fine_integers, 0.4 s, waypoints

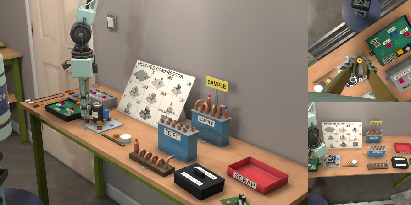R 464 65 770, 0 0 -100, -5 100 0, 21. Base. Camera 815 -1655 1458, -3 93 -35, 100 3 0
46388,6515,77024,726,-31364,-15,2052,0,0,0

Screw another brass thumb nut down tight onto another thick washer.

46409,6421,76404,-2604,-31271,-24,1802,10,0,-3
